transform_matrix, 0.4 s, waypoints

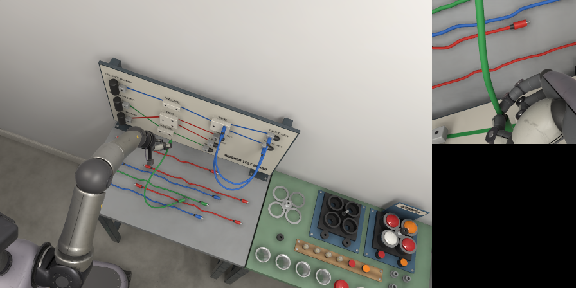R 567 -336 163, 33 -85 -42, 16 49 -86, 0, tips 14 31 90, 17 46 92, 5 38 53, -8 36 46. Base. Camera -23 -455 1443, 45 -3 -89, 15 -98 11
matrix: -0.932 0.158 0.325 0.567 -0.212 0.491 -0.845 -0.336 -0.293 -0.857 -0.424 0.163; gripper: 0.000; thumb: 0.014 0.031 0.090; index: 0.017 0.046 0.092; middle: 0.005 0.038 0.053; ring: -0.008 0.036 0.046
base: 0.000 0.000 0.000

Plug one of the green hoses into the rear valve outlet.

matrix: -0.956 0.084 0.282 0.590 -0.206 0.492 -0.846 -0.316 -0.209 -0.866 -0.453 0.118; thumb: 0.016 0.037 0.087; index: 0.017 0.040 0.088; middle: 0.005 0.038 0.052
